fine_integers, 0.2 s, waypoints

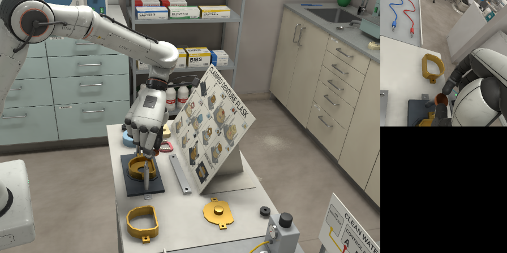R 548 8 128, -3 -3 -100, -62 -79 4, 11, tips 24 43 155, 25 86 157, 9 64 89, -14 61 79, -31 60 72. Base. Camera 225 -909 824, 37 77 -52, 91 -40 6
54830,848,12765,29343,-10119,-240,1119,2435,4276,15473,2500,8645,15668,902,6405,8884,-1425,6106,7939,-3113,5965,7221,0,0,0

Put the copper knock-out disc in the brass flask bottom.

53677,5451,10778,28945,-11268,-401,0,2465,4972,15178,2616,7946,15360,905,6407,8874,-1446,6154,7905,-3049,5961,7220,-10,-19,-1
